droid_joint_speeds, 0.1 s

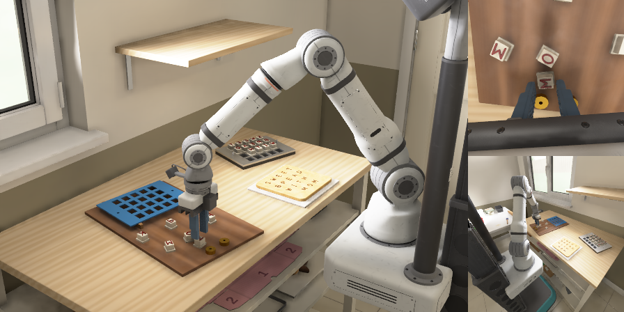R joints -42 29 106 -1 46 39, 447 340 53, 0 -1 -100, 4 -100 1, 29. Torso joints 405. Base. Camera -370 1370 834, 52 -76 -40, -82 -57 0

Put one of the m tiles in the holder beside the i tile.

[0.00, 0.13, 0.03, 0.00, -0.16, 0.00, 0.74, -0.001, 0.000, 0.000, 0.00]
